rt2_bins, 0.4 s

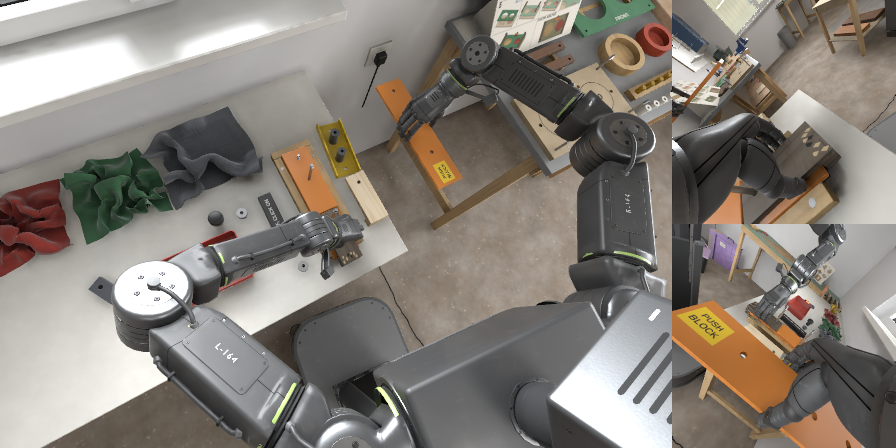R 544 -217 156, -9 -2 -100, -18 98 0, 64, tips 13 0 105, 17 77 105, 3 77 105, -10 76 102, -23 74 92. L 372 28 39, 0 0 -100, -6 100 0, 48, tips 14 -10 105, 17 -71 105, 3 -70 105, -11 -69 102, -23 -68 92. Base. Camera 244 231 866, 20 -23 -95, -36 -92 15

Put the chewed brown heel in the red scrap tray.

0 128 128 128 128 128 128 99 128 128 128 128 128 128 128 128 128 128 128 128 128 128 128 128 128 143 128 128 128 151 127 127 128 128 130 127 128 130 128 128 128 128 127 130 128 128 128 128
